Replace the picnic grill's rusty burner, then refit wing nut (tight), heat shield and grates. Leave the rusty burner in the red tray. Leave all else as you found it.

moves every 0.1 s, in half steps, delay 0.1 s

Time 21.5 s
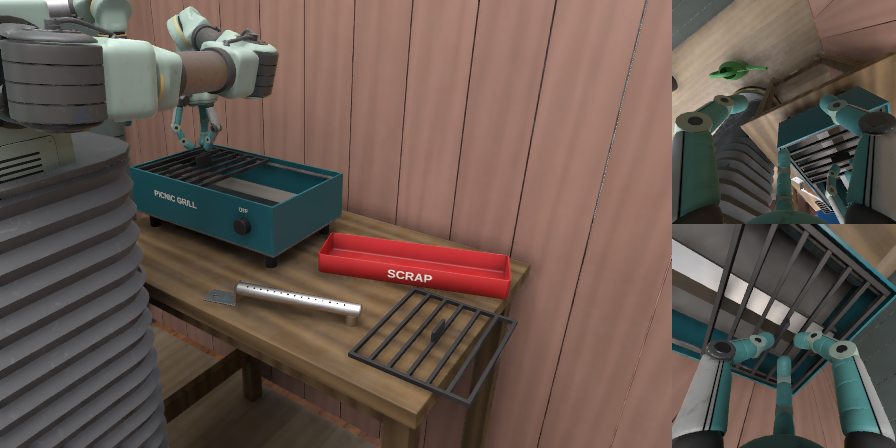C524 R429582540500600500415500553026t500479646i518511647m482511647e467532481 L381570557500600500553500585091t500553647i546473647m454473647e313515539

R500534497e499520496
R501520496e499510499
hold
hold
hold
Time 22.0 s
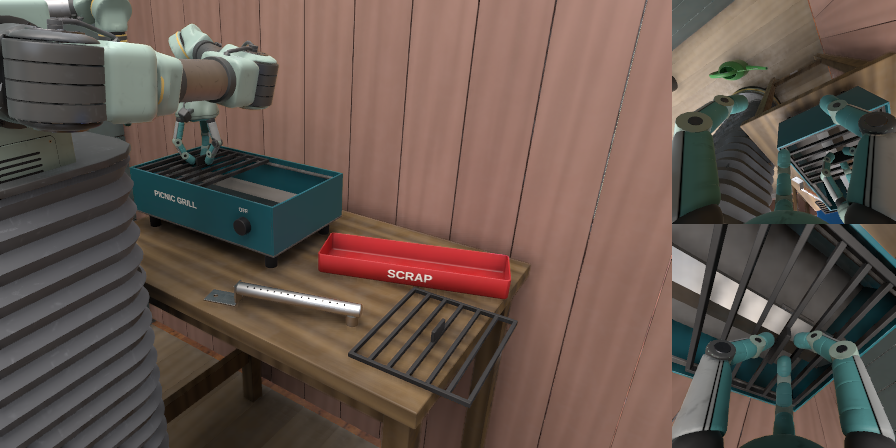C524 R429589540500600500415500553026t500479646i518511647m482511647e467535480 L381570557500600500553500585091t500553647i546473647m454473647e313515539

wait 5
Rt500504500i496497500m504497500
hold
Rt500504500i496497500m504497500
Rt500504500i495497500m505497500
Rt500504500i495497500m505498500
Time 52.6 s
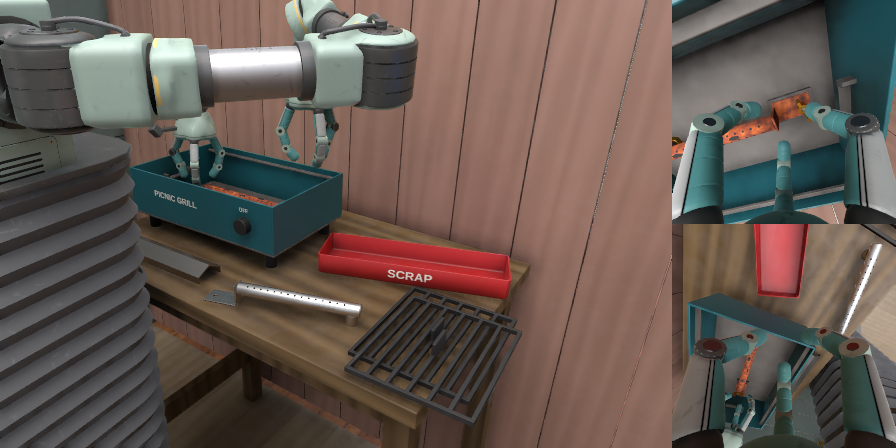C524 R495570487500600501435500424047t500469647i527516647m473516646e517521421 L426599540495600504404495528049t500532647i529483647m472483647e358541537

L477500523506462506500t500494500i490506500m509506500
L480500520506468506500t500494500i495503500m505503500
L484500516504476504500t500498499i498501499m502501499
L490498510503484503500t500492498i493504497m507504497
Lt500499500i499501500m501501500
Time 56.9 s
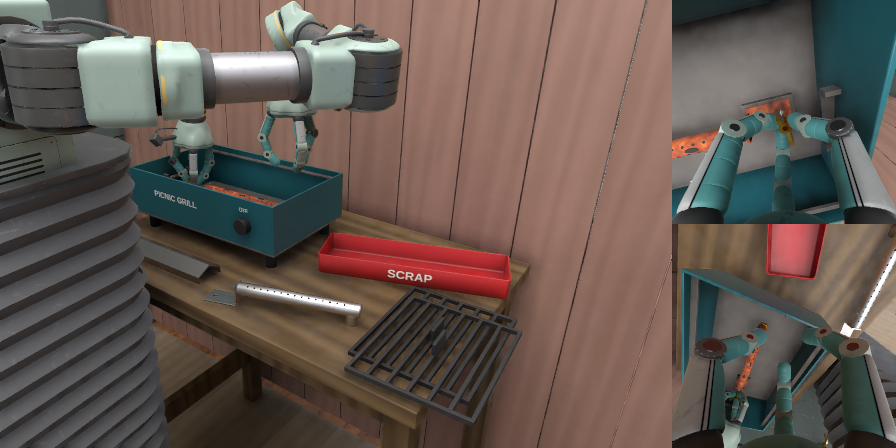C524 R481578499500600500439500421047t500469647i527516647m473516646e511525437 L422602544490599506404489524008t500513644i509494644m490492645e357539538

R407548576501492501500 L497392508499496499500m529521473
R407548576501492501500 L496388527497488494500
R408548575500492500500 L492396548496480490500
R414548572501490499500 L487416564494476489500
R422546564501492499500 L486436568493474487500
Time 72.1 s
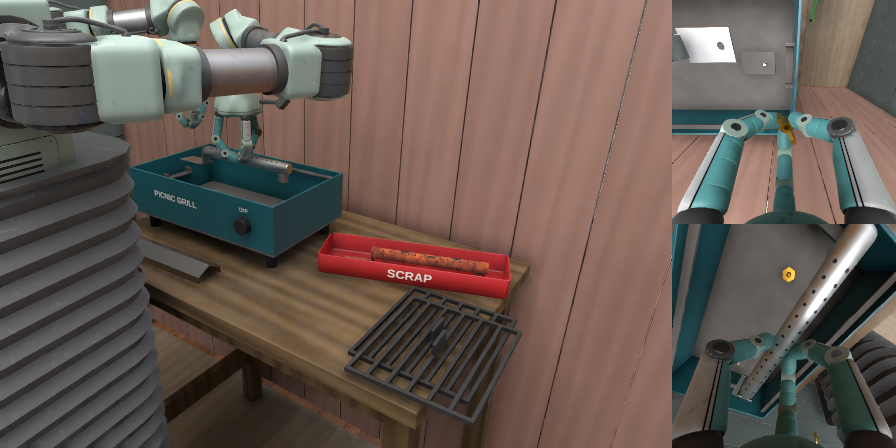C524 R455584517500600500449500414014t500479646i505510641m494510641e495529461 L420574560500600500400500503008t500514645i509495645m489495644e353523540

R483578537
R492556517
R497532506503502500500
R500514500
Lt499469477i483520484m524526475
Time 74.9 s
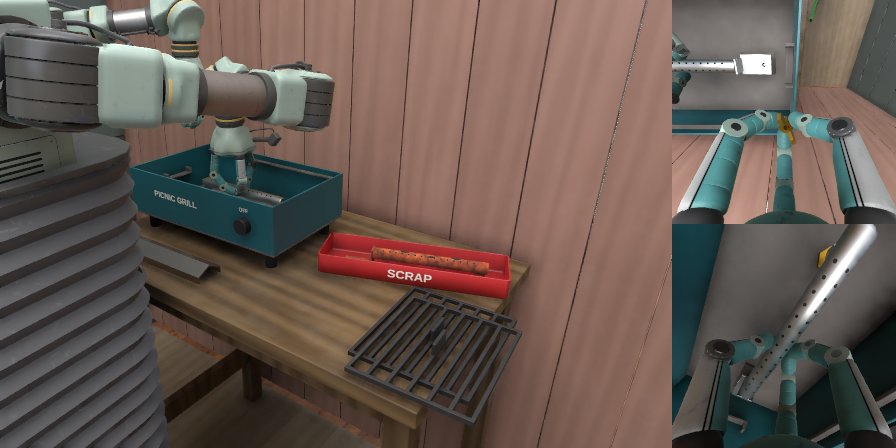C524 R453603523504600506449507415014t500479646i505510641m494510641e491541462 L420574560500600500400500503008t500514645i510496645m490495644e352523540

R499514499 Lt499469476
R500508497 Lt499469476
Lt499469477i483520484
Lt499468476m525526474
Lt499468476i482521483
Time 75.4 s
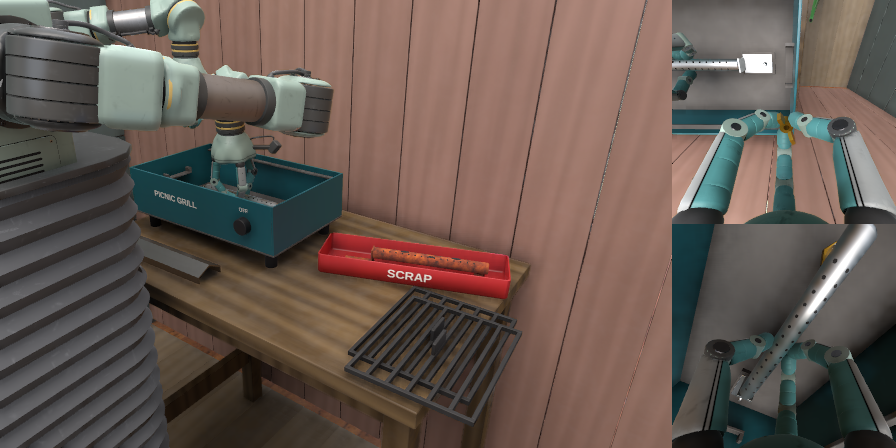C524 R453606523504600506449507415014t500479646i505510641m494510641e491542462 L420574560500600500400500503008t500514644i510496645m490495644e352523540

Lt499468476
Rt500521489i485487488m515487488 Lt499468476
Rt500508497i495495497m505495497 Lt499468476
Rt500499500i501500500m499500500 Lt499468476
Rt500498500i502501500m498501500 Lt499468476
R499496499t500497500i503501500m497501500 L499498496t499468476
R499488499t500497499i503502500m497502500 L500506489501500501500t499468476
R500474497500502500500t500493500i513504503m488504503 L501518479t499468476
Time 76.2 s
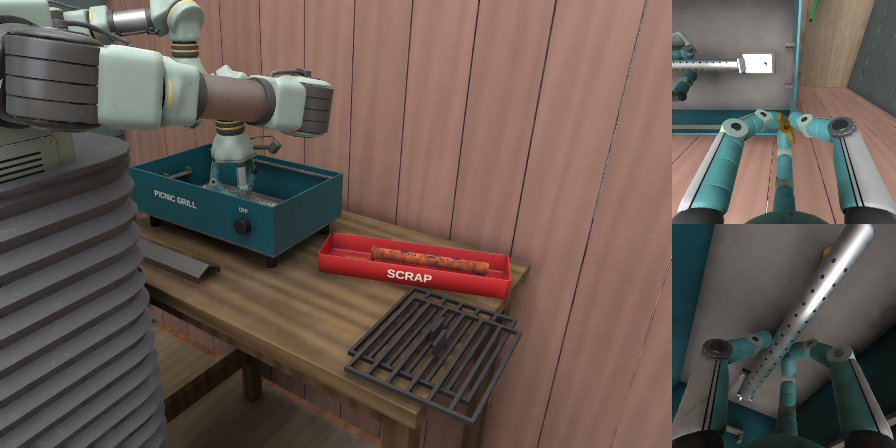C524 R452606523504600506449507415020t500475646i507512641m491512641e491542462 L420574560500600500400500503008t500514644i510496645m490495644e352523540

R503450492500504500500t500495500i515503504m486503504 L504538459500500503500t499468476
R511428483500508500500t500497501i514502504m487502504 L510558442500500503500t499468476
R528418466499518501500i509501503m492501503 L510580431501500504500t499468476
R548418449497528503500m495501501 L511594432501502504500t499468476
R562424435496536504500i503501501 L507600448t499468476
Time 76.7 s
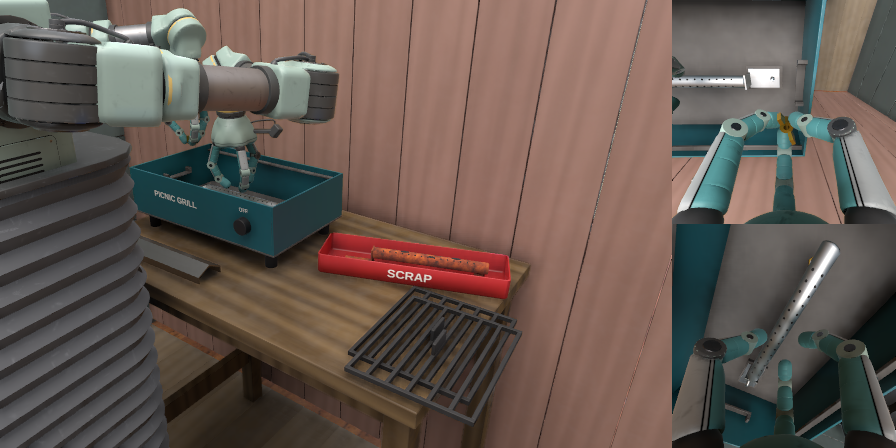C524 R456593520504600506442507419042t500469647i524515646m476515646e496533459 L421586550498600501400498503008t500514644i510496645m490495644e353533539

R566426431496538504500 L506596466500500503500t499468476
R566428431496538504500 L501576482t499468476
R562430432496538504500i501500500 L499550493t499468476
R558434436496536504500 L497524497t499468476
R551442443496532504500 Lt499468476
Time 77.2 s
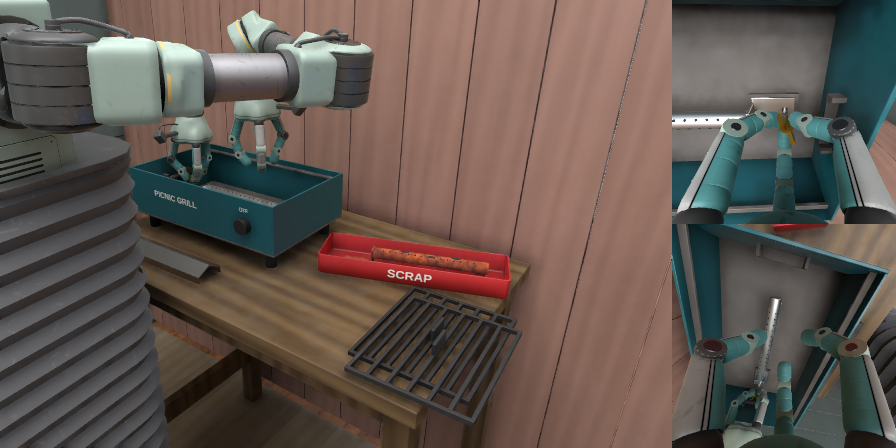C524 R470577505502600502421503439045t500469647i526516647m474515646e508525443 L422604544496600500400496503008t500514644i510496645m490495644e355544537

R537456458497524503500 Lt499468476
R524472473499516501500 Lt499468476
R511486486 Lt499468476
R503492494 Lt499468476
Lt499468476
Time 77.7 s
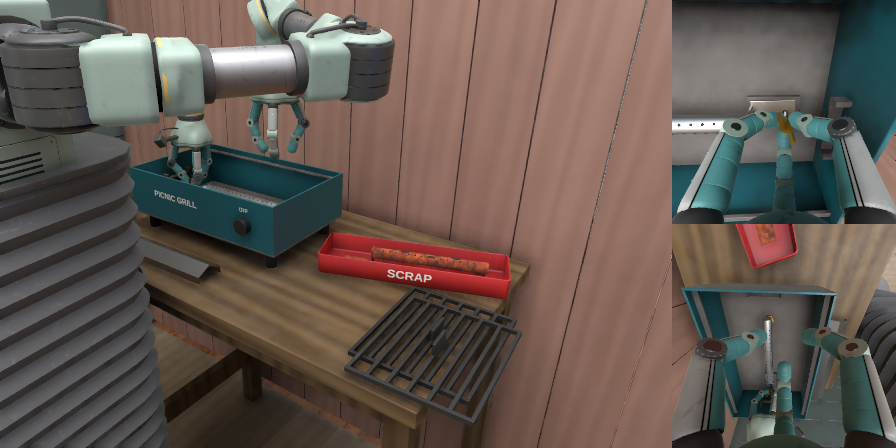C524 R478570497500600501413500451045t500469647i526515647m474515646e512522436 L423605544496600501400496503008t500514644i510496645m490495644e355544537

Lt499468476
Lt499468476
Lt499468476
Lt499468476
Lt499468476
R497498500 L497498500t499468476
Lt499468476
R496498499 Lt499468476
Lt499468476
Lt499468476
Lt499468476
L496500499t499468476
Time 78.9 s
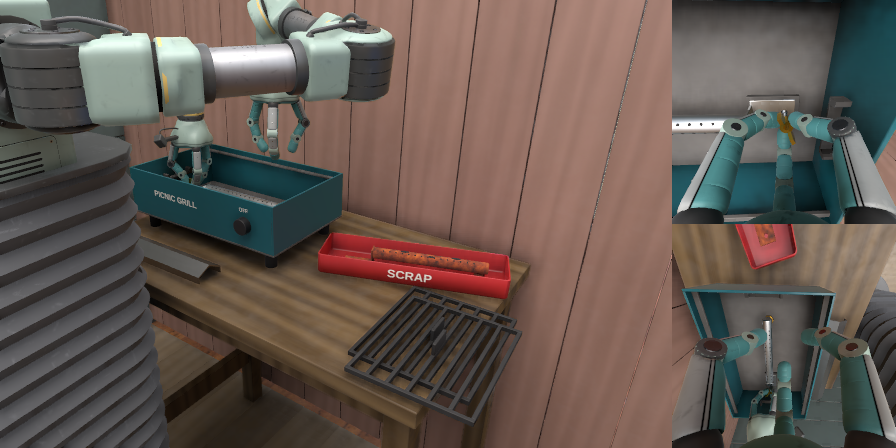C524 R477570497500600500413500451045t500469647i526515647m474515646e511521437 L422605544496600501400496503008t500514644i510496645m490495644e354544537

L496504499t499468476
L497510500t499468476
L499512499t499468476
L499512499t499468476
L499510499t499468476
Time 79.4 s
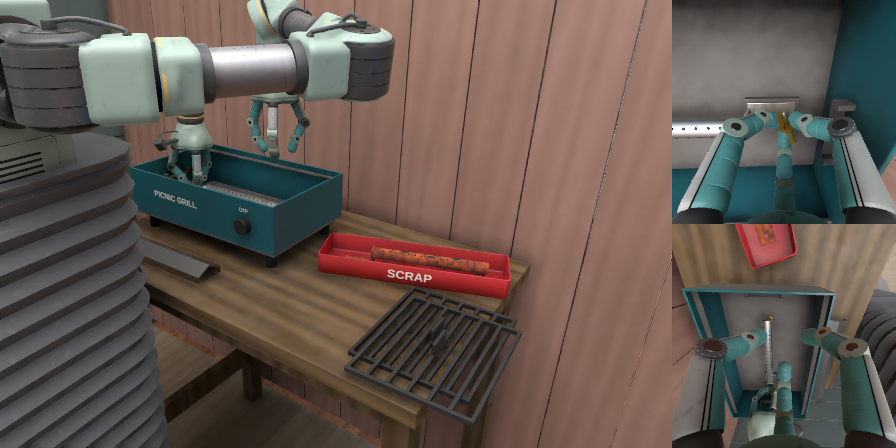C524 R477570497500600500413500451045t500469647i526515647m474515646e511522437 L422607544496600500400496504008t500514644i510496645m490495644e354546537

L499510499t499468476
L497510500t499468476
Lt499468476
Lt499468476
L497498497t499468476
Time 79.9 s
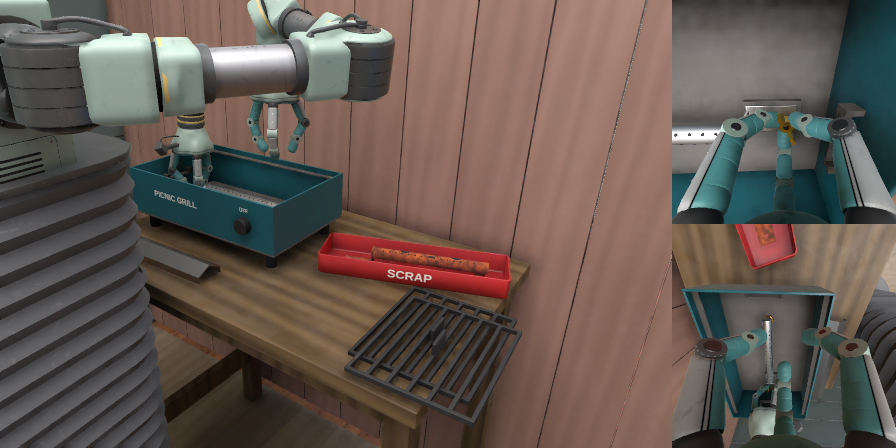C524 R477570497500600500413500451045t500469647i526515647m474515646e511521437 L422609544496600501400496504008t500514644i510496645m490495644e355547537

Lt499468476
Lt499468476
Lt499468476
L499498499501500501500t499482490i489509493m515512490
L499498499503500503500t500499500i499500500m501500500
L499498499503500506500t500502500i501500500m499500500
L499496499503500506500t500503500i502500499m497500499
L499490499503500506500t500503499i503499499m497500499
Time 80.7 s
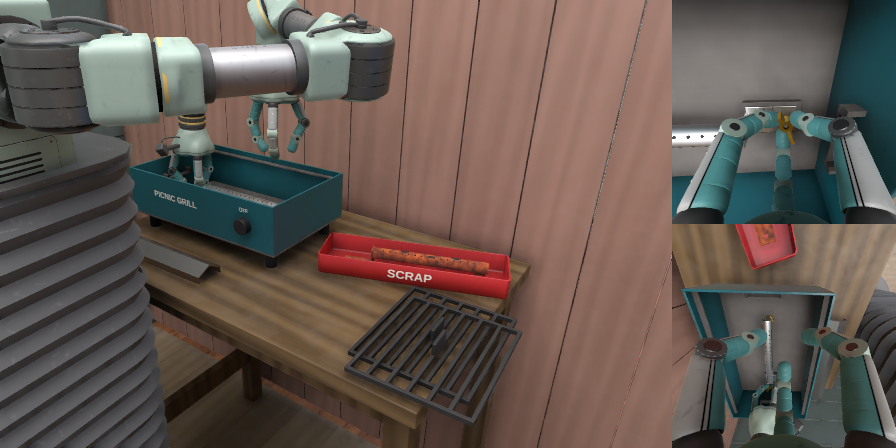C524 R477570497500600500413500451045t500469647i526515647m474515646e511521437 L423610544493600502400493503013t500517645i511494645m488492645e356546536

L496476499
L500456497501502501500t500501500i502500500m498501500
L503438494501506499500t500498500m498501500
L513436490500516497500t500498500
L523452486496528496500t500500501i504497501m497499501
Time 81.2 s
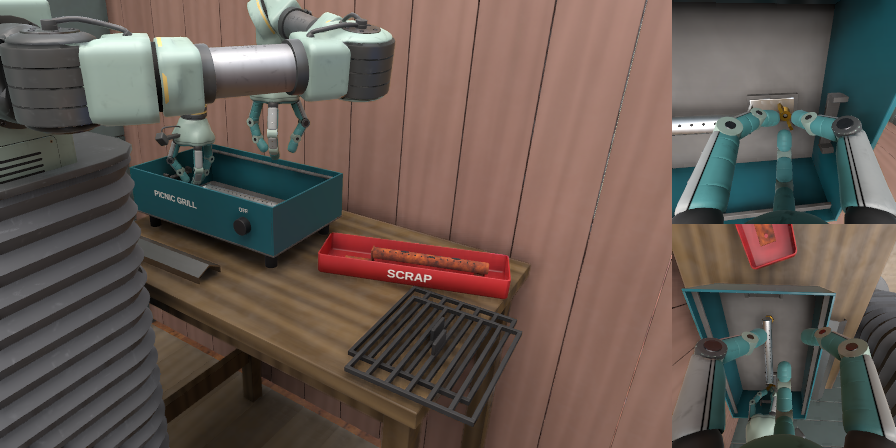C524 R477570497500600500413500451045t500469647i526515647m474515646e511521437 L423600544492600504401492507017t500517644i514494645m485493645e357540538

L534472480496538496500t500503501m497497501
L537486477494542494500t500504501i504496501m497497501
L538492479496542493500t500503501
L537494477496542493500t500502501i502498501m498499501
L534496480497540494500
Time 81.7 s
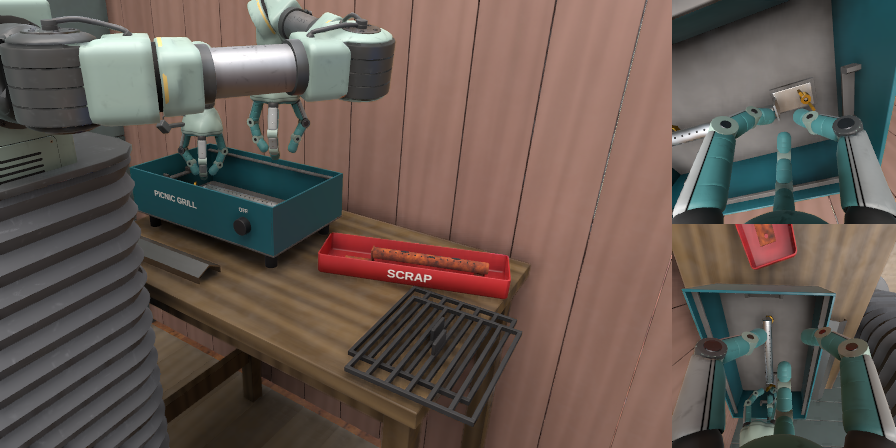C524 R477570497500600500413500451045t500469647i526515647m474515646e511521437 L432597539497600501407497538026t500521646i518490646m482490646e363537536

L528496483497534494500t500501501m499499501
L518498487499524496500
L510498493
L501498496499506499500
hold
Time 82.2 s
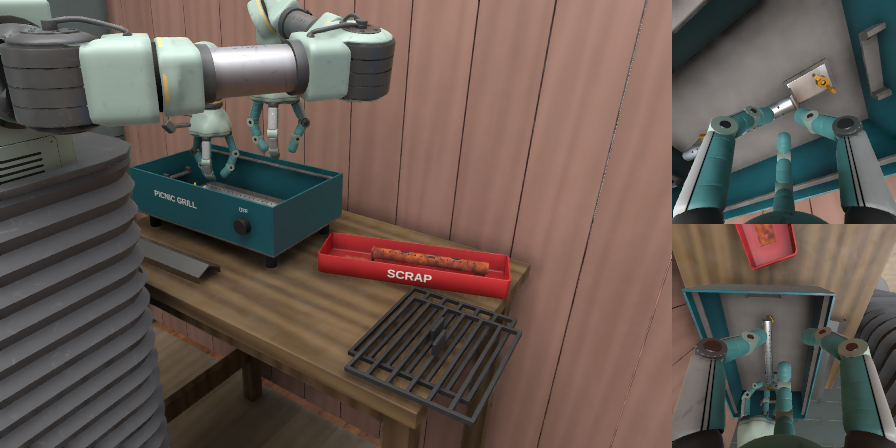C524 R477570497500600500413500451045t500469647i526515647m474515646e511521437 L437597537500600500415500553028t500522647i519489647m481489647e366537535

L497496497500500500500
hold
L499496499
hold
L497498500
hold
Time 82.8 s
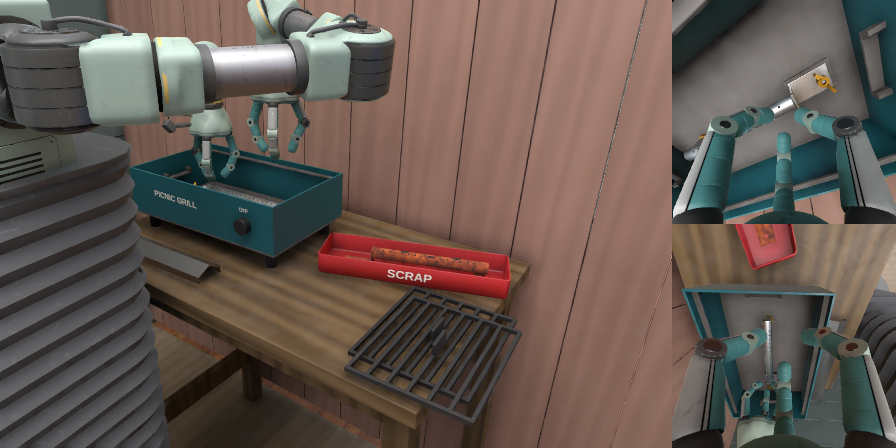C524 R477570497500600500413500451045t500469647i526515647m474515646e511521437 L437597537500600500415500553028t500522647i519489647m481489647e366536535

hold
R504500490500504500500t500504500i496498500m502498501 Lt500504500i503498500m497498500
R514506480500508500500t500505500i496497500m508495501 L497500497t500512500i511494500m489494500
R528514460500514500500t500505500i496497500m504498500 L497504497t500520500i517490500m483490500
R544524442500520500500t500505500i496497500m505497500e524528439 L497506497t500524500i521487500m478488500e504504499
R558530425500526500500t500505500i496497500m503498500e528534415 L497508497e503512497
R566536414500530500500t500504499i495497498m506496498 L497510497e501518496
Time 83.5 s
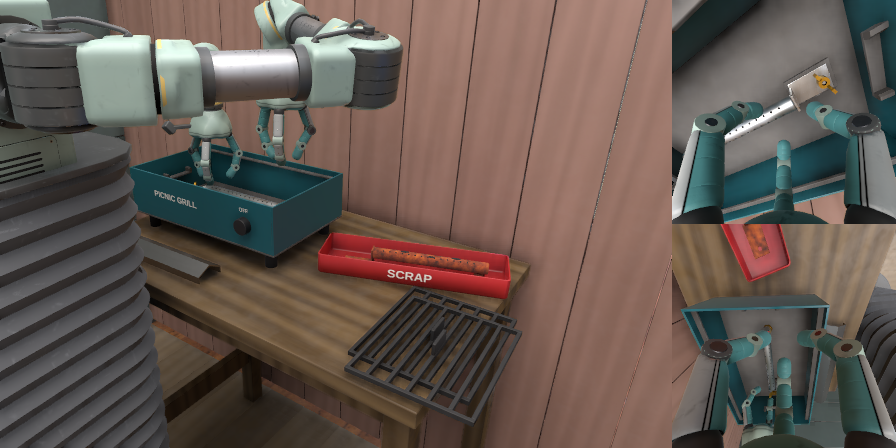C524 R484573490500600500408500460032t500476647i521512647m480512647e516526425 L437598537500600500415500553072t500545647i537478647m463479647e366537535

R571538409500532500500t500511495i485492493m516491492 L497522497i504498500
R571540407500534500500t500503499i496498499m504497498 L497536497
R572538408500534500500t500506498i492496497m507496497 L499540499i501500500
R571538409499534499500t500495503i507504504m492505504 L494534497
R571538409499534499500 L489520492
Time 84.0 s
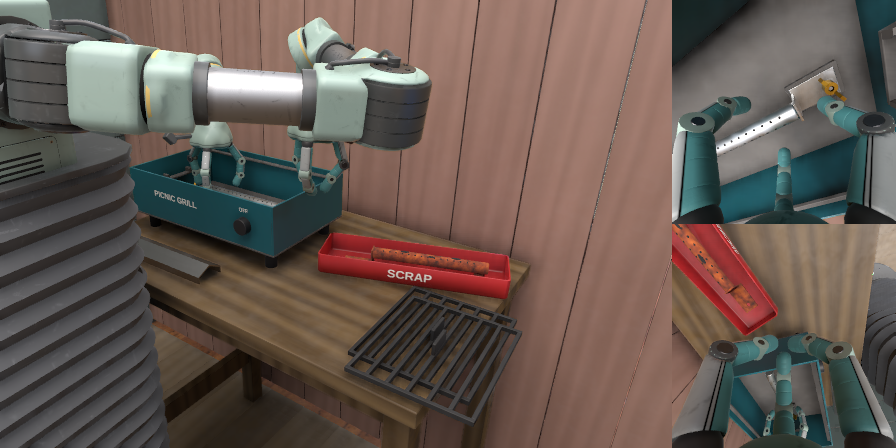C524 R500583470500600501401500484011t500484644i511507643m490506643e520531399 L437605536500600500415500553084t500550647i543475647m456475647e366543534

R569538408500534500500 L480510483
R571538407500534500500 L472502483
R572538408500534500500 L463500489
R572538408499534499500 L459500499
R571536409500532500500 L463500506
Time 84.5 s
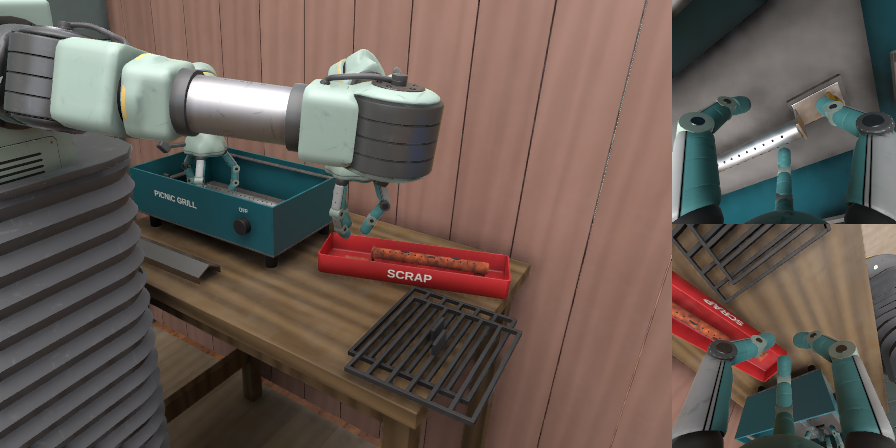C524 R517592449500600500401500511025t500479647i518511647m482510646e517531376 L432607534500600501415500553084t500549647i543475647m456475647e360545536

R571536409500532500500 L473498516
R571538409500532500500 L483498523t500503500
R572538408499534499500 L496498527
R571538409499534499500 L507498527
R565534415500532500500 L520496525
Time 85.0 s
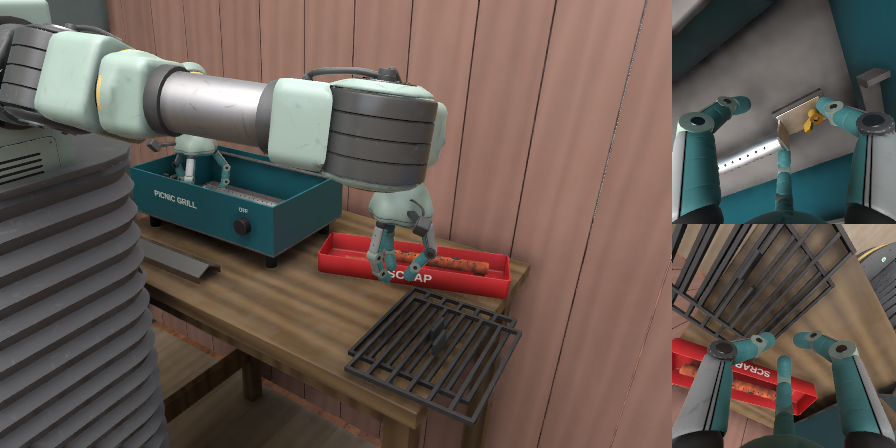C524 R534601428500600500407500536026t500479647i518511647m482510646e512527361 L428607538500600500415500553084t500550647i543475647m456475647e358544536

R558530425501528499500 L528496520t500502500
R541522445501520499500 L533496513t500502499
R527512465500514497500 L535498504t500500499
R511506483 L531498494
R504500493 L525498486t500496500
